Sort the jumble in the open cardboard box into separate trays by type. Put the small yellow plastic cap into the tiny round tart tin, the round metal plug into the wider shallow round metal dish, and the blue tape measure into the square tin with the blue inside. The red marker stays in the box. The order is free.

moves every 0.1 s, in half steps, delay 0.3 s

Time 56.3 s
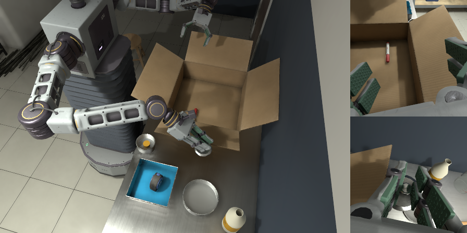C554 R525703366576557470463500407018e380674373 L521692507467559426406470518112e483707617

R481580461501504504500
R486574470501504504500e512508498
R488560479503502503500e514504498
R491548486503502503500e516502500
R494532492
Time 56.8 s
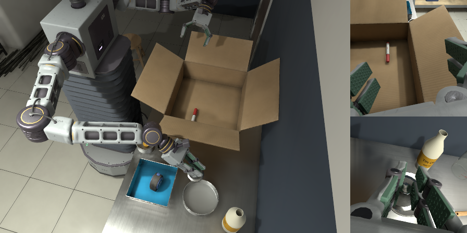C554 R519726351573560467458500409018e377678373 L521692507467559426406470518112e483707617

R496520495
R497508500
hold
hold
hold
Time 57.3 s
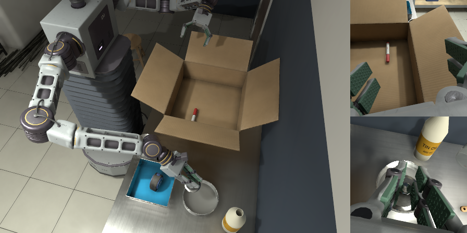C554 R517739346571562467457500410018e378679373 L521692507467559426406470518112e483707617

hold
R498494504
R498494507
hold
R498494504
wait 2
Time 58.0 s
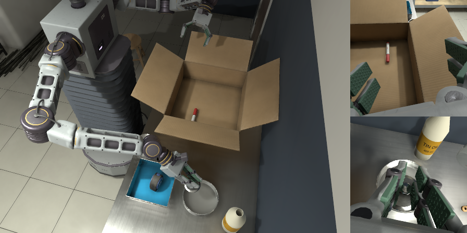C554 R517739346571562467457501410018e378679373 L521692507467559426406470518112e483707617

R509510495
R521526488500500503500
R528542484
R530552483
R524556485
R517554489
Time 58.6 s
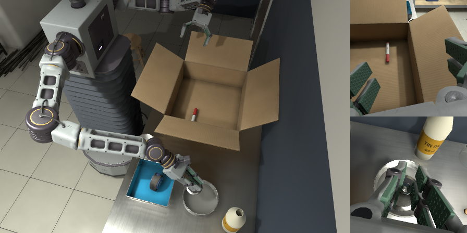C554 R521744344570563467457500410018e382680373 L520692507467559426406470518112e483707617

R509546495
R503534497
R500520500
R498510501
R498504504
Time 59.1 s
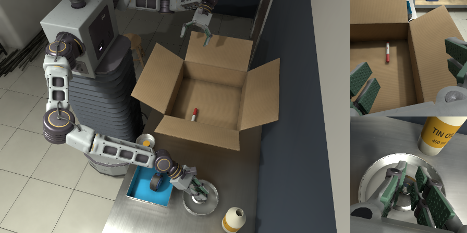C554 R526758341570563467457500410018e392684375 L521692507467559426406470518112e483707617

hold
hold
R500494503500500500521
hold
hold
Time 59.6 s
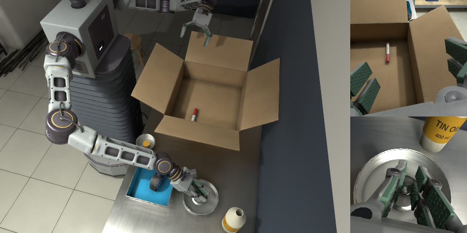C554 R527762340570563467457500410018e394686376 L521692507467559426406470518112e483707617

hold
R495494504e507494502
R492484506
R488472507
R482458510
